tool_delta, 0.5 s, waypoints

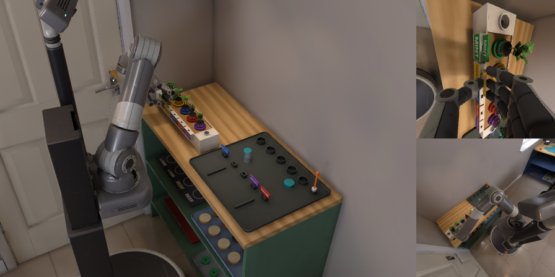R -213 1186 1776, 49 83 27, 73 -56 40, 2, tips 0 -16 175, 30 9 178, 0 9 178, -30 11 178. Base. Camera 1309, 0 62 78, 100 0 0

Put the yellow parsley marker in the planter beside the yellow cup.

R500501503512500500498t500508497i500498499m500495498r500498499 B500500500
